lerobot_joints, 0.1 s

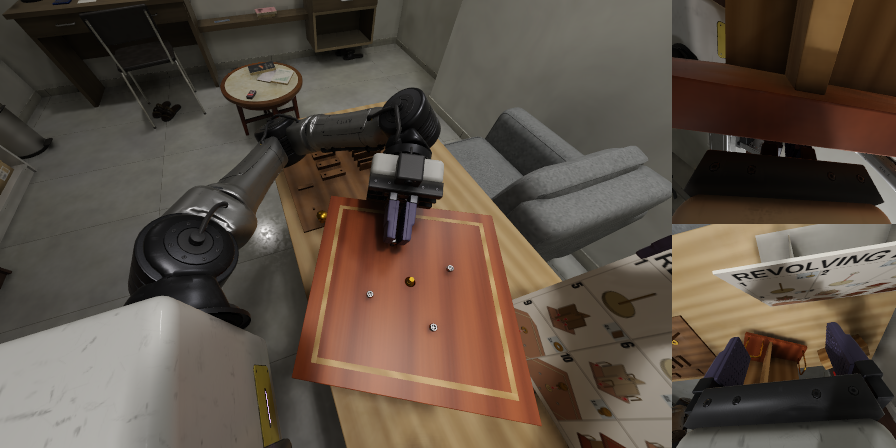R joints 109 3 -97 52 -71 97 -131, 627 5 299, 0 0 -100, 0 -100 0, 94. L joints 52 61 -33 127 -30 76 -53, 311 187 303, -47 -83 -31, 87 -49 0, 8. Torso joints 241. Base. Head 71 58. Camera 182 65 576, 17 50 -85, 95 -33 0
{"right_j1.pos": 109.4, "right_j2.pos": 2.7, "right_j3.pos": -96.8, "right_j4.pos": 52.1, "right_j5.pos": -71.1, "right_j6.pos": 97.3, "right_j7.pos": -130.5, "right_grip.pos": 100, "left_j1.pos": 52.4, "left_j2.pos": 61.0, "left_j3.pos": -32.8, "left_j4.pos": 127.2, "left_j5.pos": -30.2, "left_j6.pos": 76.2, "left_j7.pos": -53.3, "left_grip.pos": 8, "t1.pos": 241.3, "forward.pos": 0.0, "left.pos": 0.0, "turn_left.pos": 0.0, "pan.pos": 71.0, "tilt.pos": 57.8}

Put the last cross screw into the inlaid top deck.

{"right_j1.pos": 109.4, "right_j2.pos": 2.6, "right_j3.pos": -96.8, "right_j4.pos": 52.1, "right_j5.pos": -71.1, "right_j6.pos": 97.3, "right_j7.pos": -130.5, "right_grip.pos": 100, "left_j1.pos": 52.5, "left_j2.pos": 60.9, "left_j3.pos": -32.9, "left_j4.pos": 127.2, "left_j5.pos": -30.2, "left_j6.pos": 76.1, "left_j7.pos": -53.1, "left_grip.pos": 0, "t1.pos": 241.3, "forward.pos": -0.2, "left.pos": 0.0, "turn_left.pos": 0.0, "pan.pos": 71.0, "tilt.pos": 57.8}
